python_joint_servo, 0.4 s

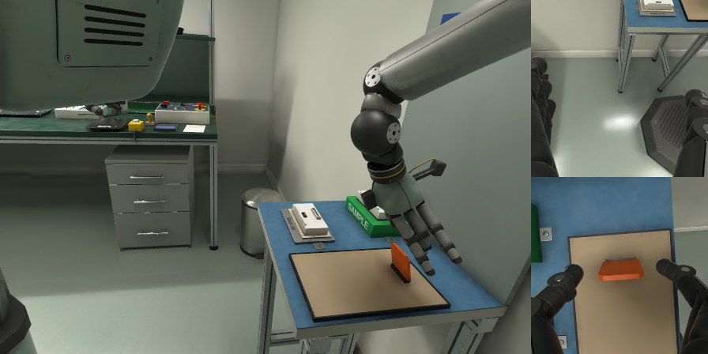R joints 90 61 -124 121 -72 -45 -67, 437 -410 111, 31 -39 -87, -77 -64 1, 72, tips 0 -46 145, 23 101 131, 0 44 146, -23 97 134. L joints -50 49 56 127 -68 24 131, 350 352 263, 46 -69 -55, -83 -56 0, 126, tips 0 76 145, 23 -74 147, 0 -74 147, -23 -74 147. Torso joints 794. Base. Camera -137 -392 425, 81 43 -40, 50 -87 7
right.servo_j([1.570, 1.057, -2.166, 2.112, -1.253, -0.786, -1.176])
right.gripper.move(0.072)
right.move_thumb(0.000, -0.046, 0.145)
right.move_index(0.023, 0.101, 0.131)
right.move_middle(0.000, 0.044, 0.146)
right.move_ring(-0.023, 0.097, 0.134)
left.servo_j([-0.876, 0.853, 0.972, 2.209, -1.195, 0.411, 2.278])
left.gripper.move(0.126)
left.move_thumb(0.000, 0.076, 0.145)
left.move_index(0.023, -0.074, 0.147)
left.move_middle(0.000, -0.074, 0.147)
left.move_ring(-0.023, -0.074, 0.147)
torso.move(0.794)
base.move(0.000, 0.000, 0.000)

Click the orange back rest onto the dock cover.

right.servo_j([1.552, 1.048, -2.171, 2.106, -1.244, -0.807, -1.168])
right.gripper.move(0.065)
right.move_thumb(0.000, -0.041, 0.145)
right.move_index(0.023, 0.102, 0.129)
right.move_middle(0.000, 0.037, 0.146)
right.move_ring(-0.023, 0.102, 0.130)
left.servo_j([-0.876, 0.852, 0.973, 2.210, -1.196, 0.412, 2.279])
